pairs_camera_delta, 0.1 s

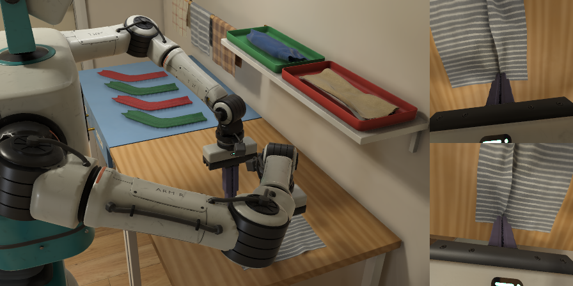R 122 249 1092, -2 84 54, 92 -19 34, 2. L 41 150 1265, 2 89 46, -92 20 -33, 2. Base. Camera 1554, 0 -87 -50

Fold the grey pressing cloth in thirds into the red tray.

R: position x=+3 y=+3 z=+2 grip=-2 | L: position x=+2 y=+2 z=+2 rotation rx=-0.1 ry=-0.1 rz=+0.0 grip=-2 | base forward=+0 left=+0 turn_left=+0.0
